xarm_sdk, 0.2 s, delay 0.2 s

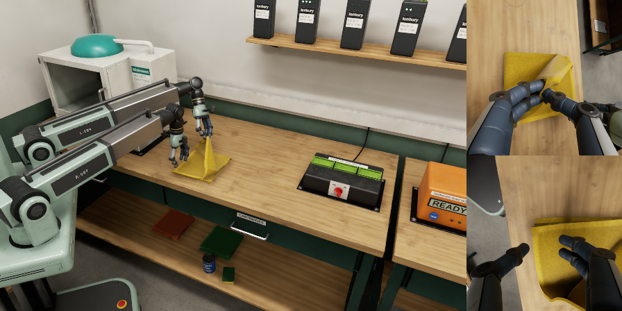R 578 172 967, 0 0 -100, 69 72 0, 45, tips 0 -32 145, 12 30 147, -12 30 147. L 716 227 1037, 3 -51 -86, -73 -60 33, 0, tips 0 5 141, 12 -9 144, -12 -9 144. Camera 383 -1127 1821, 28 80 -54, 95 -32 0
right.set_servo_cartesian([578.5, 172.1, 966.7, -179.9, 0.1, 136.5])
right.set_gripper_position(300)
right.move_thumb(0.0, -31.5, 145.4)
right.move_index(11.5, 30.1, 146.7)
right.move_middle(-11.5, 30.1, 147.1)
left.set_servo_cartesian([715.9, 227.1, 1036.6, 159.0, -22.9, -42.0])
left.set_gripper_position(0)
left.move_thumb(0.0, 5.0, 141.2)
left.move_index(11.5, -9.2, 144.4)
left.move_middle(-11.5, -8.7, 144.5)

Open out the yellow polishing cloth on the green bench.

right.set_servo_cartesian([575.4, 169.1, 958.5, -179.8, 0.1, 136.5])
right.set_gripper_position(296)
right.move_thumb(0.0, -30.6, 145.6)
right.move_index(11.5, 30.5, 147.3)
right.move_middle(-11.5, 31.2, 147.0)
left.move_thumb(0.0, -16.9, 127.6)
left.move_index(11.5, 11.2, 133.7)
left.move_middle(-11.5, 11.7, 133.6)
